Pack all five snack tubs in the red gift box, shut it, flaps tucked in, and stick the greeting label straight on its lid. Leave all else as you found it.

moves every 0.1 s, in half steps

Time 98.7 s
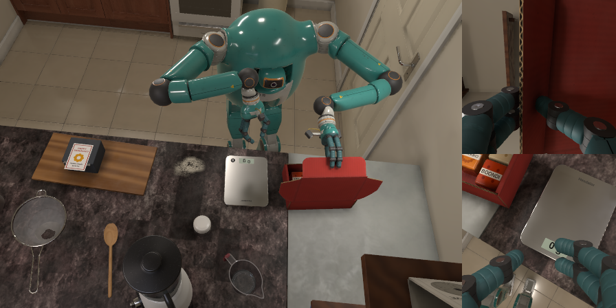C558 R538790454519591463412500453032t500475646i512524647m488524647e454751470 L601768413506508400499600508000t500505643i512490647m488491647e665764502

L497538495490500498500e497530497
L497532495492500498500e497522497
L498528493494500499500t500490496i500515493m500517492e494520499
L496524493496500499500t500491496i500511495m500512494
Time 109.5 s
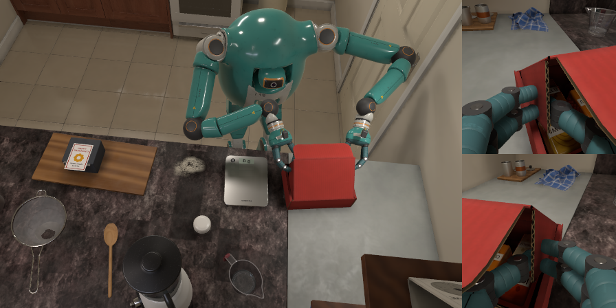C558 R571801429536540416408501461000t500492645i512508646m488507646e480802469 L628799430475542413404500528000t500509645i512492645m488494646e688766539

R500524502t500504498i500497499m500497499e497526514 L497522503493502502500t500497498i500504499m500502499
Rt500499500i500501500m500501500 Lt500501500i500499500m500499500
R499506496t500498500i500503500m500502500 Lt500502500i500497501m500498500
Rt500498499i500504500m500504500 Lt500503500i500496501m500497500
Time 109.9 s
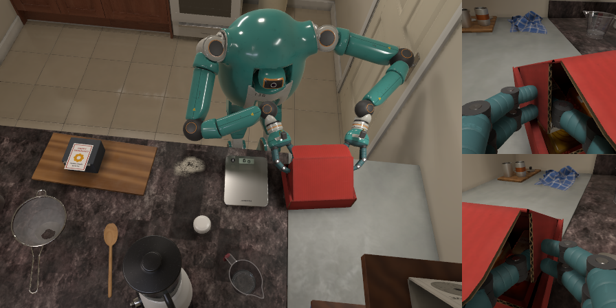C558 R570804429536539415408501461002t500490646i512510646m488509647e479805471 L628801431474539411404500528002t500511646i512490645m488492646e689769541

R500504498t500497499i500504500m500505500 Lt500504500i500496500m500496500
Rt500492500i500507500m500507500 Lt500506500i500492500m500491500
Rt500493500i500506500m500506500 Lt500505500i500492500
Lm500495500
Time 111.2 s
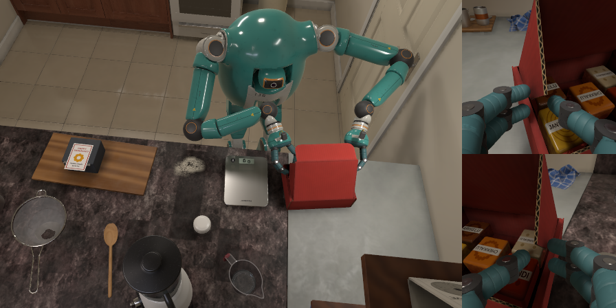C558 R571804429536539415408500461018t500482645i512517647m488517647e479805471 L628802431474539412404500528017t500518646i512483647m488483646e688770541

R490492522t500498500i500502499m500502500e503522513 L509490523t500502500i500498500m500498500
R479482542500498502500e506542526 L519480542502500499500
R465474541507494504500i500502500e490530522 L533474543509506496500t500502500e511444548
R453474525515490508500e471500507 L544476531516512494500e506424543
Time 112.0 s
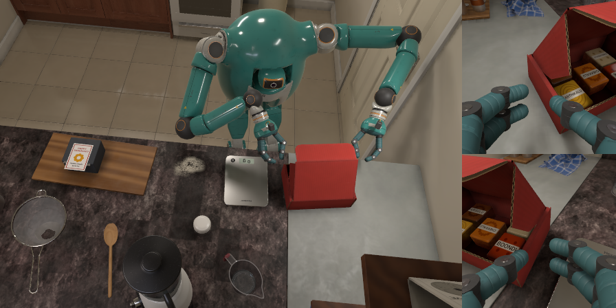C558 R557797436541554427413500451022t500480645i512519647m488519647e470806474 L641794440468553422408501538022t500520646i512481647m488481646e690749552

R472472464521480505500t500504499i500496499m500497499 L533470502520518484500t500515500i500485500m500485500
R482466440526476502500t500502500i500497500m500497500 L520460503520522478500m500486500
R499458419526474494500t500502499i500498499m500498499 L500450500513522472500
R515460407525474490500t500507498i500494498m500494498 L492448498510520467500
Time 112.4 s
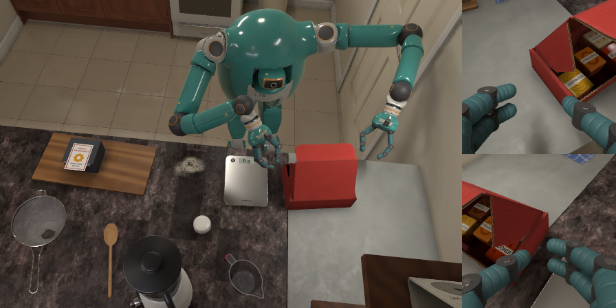C558 R554790424551566445422509438017t500482645i512516646m488516646e466797470 L645786440468567434415510551049t500534646i512467647m488468646e689746550

R525462401523474489500t500500501i500499500m500499500 L488448497508518467500
R536474404519476490500t500504499i500496499m500497499 L486448499508518469500
R551494410516482494500t500498501i500502501m500502501 L486446499508518467500
R565518421511488497500t500502499i500499500m500499500 L484448496506520467500
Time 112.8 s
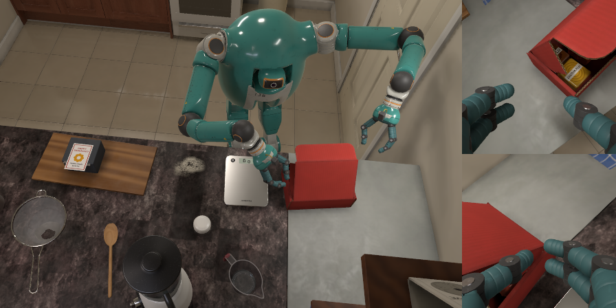C558 R562784404564569466435524428010t500486644i512513645m488514645e479787463 L642774440478578442427526564051t500535646i512466647m488466646e686743541

R576538434505494497500t500498501i500502501m500501501 L479452495506520468500e477476451
R583552446t500502500i500499500m500499500 L465460491507520471500e471474443
R584554453t500506499i500496499m500496499 L446468485507522471500e463478431
R578556458500500502500t500499501i500501501m500501501 L427480478509524473500e454480421
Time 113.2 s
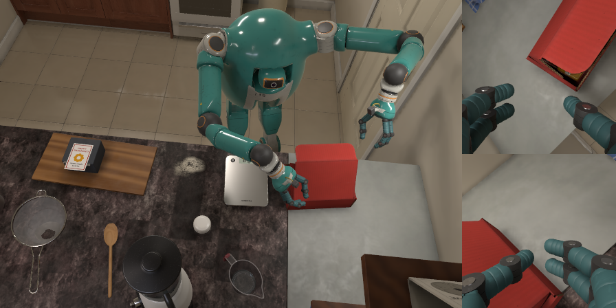C558 R579793391566569470438527426009t500487644i512513646m488513646e497783461 L635765439488585449446538576051t500535646i512466647m488466646e680738528

R564550464i500502501m500502501 L410492472508524475500
R545530476 L400496469506526477500
R523518491 L395502468508528477500
L395502468507526479500
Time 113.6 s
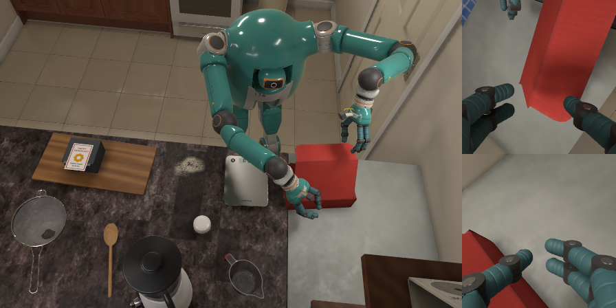C558 R589800386566570471438527426013t500485645i512514647m488515647e509780461 L614764432494590457470540587051t500535646i512466647m488466646e665735509

L395502468507526479500e408480430
L402502472507524479500e407480442
R500500500 L416500475506520483500e413486452
L445502482503514488500e441494471
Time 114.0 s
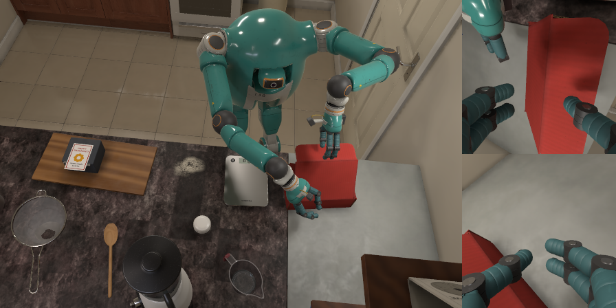C558 R589800386565570470438526426013t500485645i512515647m488515647e509780461 L593765426501593462492538592051t500535646i512466647m488466646e645731496

L475502492e474498487
L496500499500502500500e496498499
hold
hold
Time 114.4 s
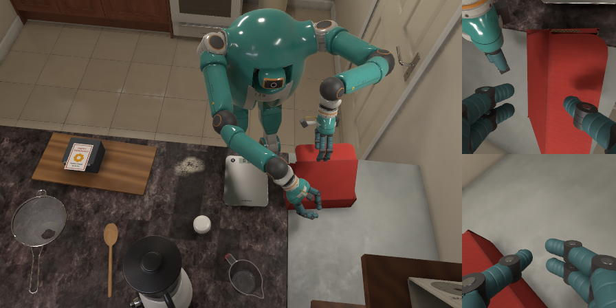C558 R589800386565570470438526426013t500485645i512515647m488515647e509780461 L590765425502593463496537593051t500535646i512466647m488466646e642731494

hold
R499528504 L488506514500498500500
R500554508 L479510528500494500500
R500564510500498500500 L484516523
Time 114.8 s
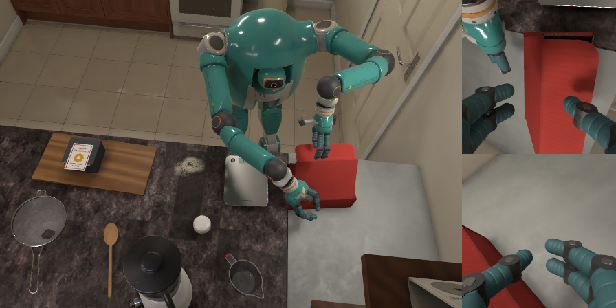C558 R589806387565570470438527426013t500484645i512515647m488515647e508784462 L587766428503593463494537593051t500535646i512466647m488466646e642731494

R500554510 L493520511
R501542515 L500524508
R500526516 L500526508
R500510510 L500524510
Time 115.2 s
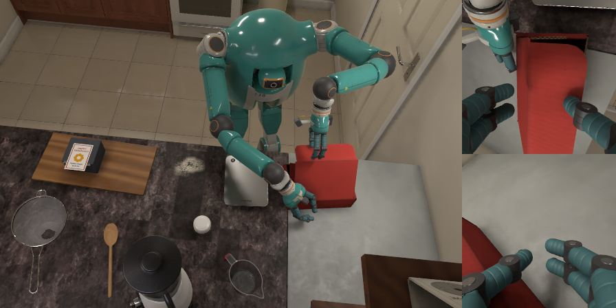C558 R589815390566569471439526425013t500485645i512515647m488515647e505791464 L586771430503593463493537593051t500534646i512466647m488466646e644733494

L500524510
R500502502t500499500 L500528508t500501500
L500532508
L500532508
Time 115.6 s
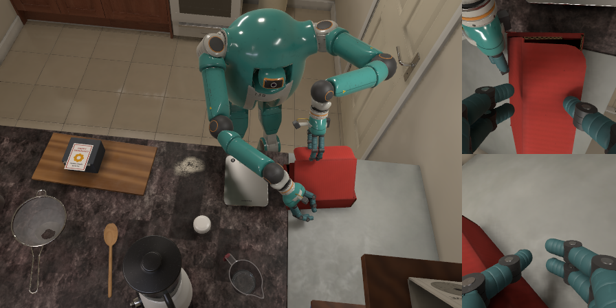C558 R589816390566570471439527426013t500484645i512515647m488515647e505791464 L586777432503593463493537593051t500534646i512466647m488466646e646735494

L499534506t500502500
L500534502
L500532498
L500528492
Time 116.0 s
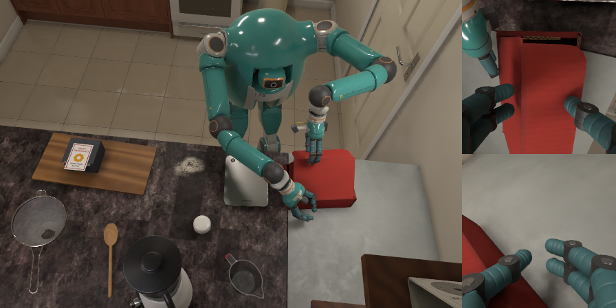C558 R589816390566570471439527425014t500484645i512515647m488515647e505791464 L586784433503593463493537593052t500536645i512466647m488466646e647739494

L501524488e499506498
L501520488
L501516486498500500500
L502514484t500499500
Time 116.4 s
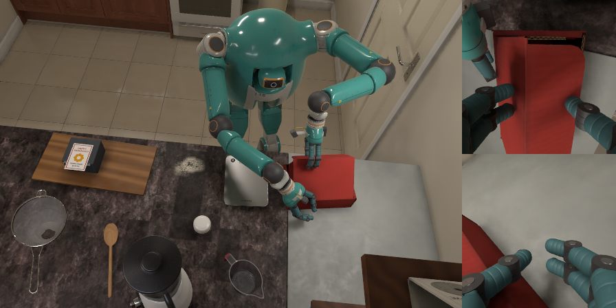C558 R589816390566569471439526425014t500484645i512515647m488515647e505791464 L586788430503593463493537593053t500537645i512466647m488466646e646740493

L502512484498500501500
L502510484496500501500t500498500
L501508486
hold
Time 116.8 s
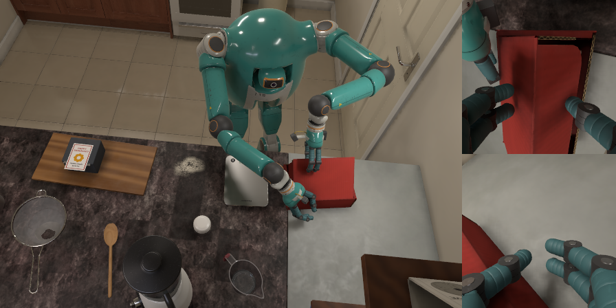C558 R589816390566570471439526425014t500484645i512515647m488515647e505791464 L587790428503592462493538592053t500537645i512466647m488466646e646742492

Lt500497500
L501502496
Lt500497500
Lt500497500
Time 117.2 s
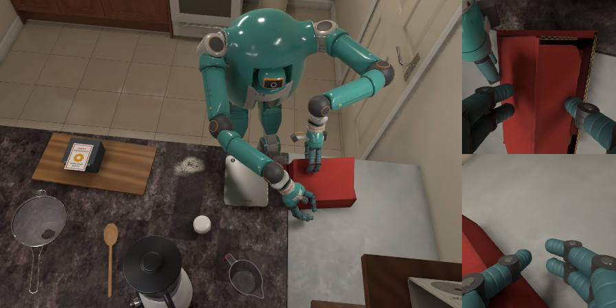C558 R589816390566569471439526425014t500484645i512515647m488515647e505791464 L587790427503592462493538592053t500536645i512466647m488466646e646742492

L501504496500500500500
L504516493510500500500t500497500
L508530492520500501500
L507534496
